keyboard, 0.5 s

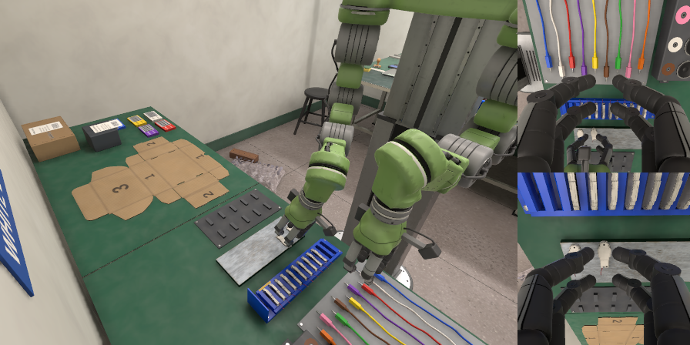R 102 572 515, -19 96 20, -73 0 -68, 20, tips 19 -18 147, 18 18 147, -18 18 147, -18 -18 146. L 224 472 337, 0 100 0, -75 -1 -67, 18, tips 19 17 147, 18 -17 146, -18 -17 146, -18 16 146. Base. Camera 636, 1 59 81, 100 -2 0

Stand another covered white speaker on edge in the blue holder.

R> f26 s1 x18 thumb 0 11 0 index 0 -9 0 middle 0 -9 0 ring 0 9 0
